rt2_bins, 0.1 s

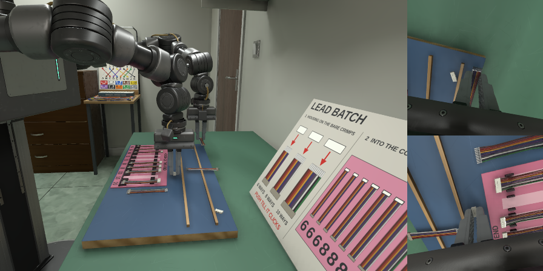R 556 -11 41, 0 0 -100, -95 -31 0, 7. L 578 281 62, 0 0 -100, 94 33 0, 13. Camera 750 -638 339, -16 95 -28, 98 18 2

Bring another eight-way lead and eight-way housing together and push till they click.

0 128 128 126 128 128 128 255 128 128 128 128 128 128 255
